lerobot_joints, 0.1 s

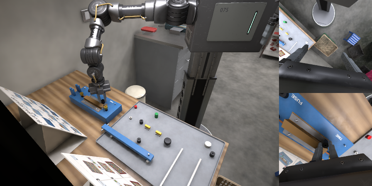R joints 75 97 -113 98 -52 -3 69, 233 -661 88, 0 0 -100, -34 94 0, 20. L joints 137 20 -88 139 -63 41 -140, 297 112 466, 0 0 -100, 0 100 0, 110. Torso joints 889. Camera 922 -393 714, -77 -5 -64, -5 100 -2
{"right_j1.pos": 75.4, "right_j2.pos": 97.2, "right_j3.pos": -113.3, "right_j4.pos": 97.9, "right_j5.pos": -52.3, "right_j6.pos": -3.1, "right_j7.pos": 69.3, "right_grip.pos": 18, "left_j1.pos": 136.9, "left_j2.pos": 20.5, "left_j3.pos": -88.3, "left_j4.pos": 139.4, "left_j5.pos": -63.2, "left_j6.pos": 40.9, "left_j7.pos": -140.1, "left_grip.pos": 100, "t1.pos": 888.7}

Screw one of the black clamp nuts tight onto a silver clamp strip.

{"right_j1.pos": 78.0, "right_j2.pos": 97.3, "right_j3.pos": -115.9, "right_j4.pos": 98.0, "right_j5.pos": -52.3, "right_j6.pos": -3.4, "right_j7.pos": 101.7, "right_grip.pos": 11, "left_j1.pos": 136.0, "left_j2.pos": 20.4, "left_j3.pos": -87.4, "left_j4.pos": 139.7, "left_j5.pos": -64.0, "left_j6.pos": 40.6, "left_j7.pos": -139.8, "left_grip.pos": 100, "t1.pos": 890.8}
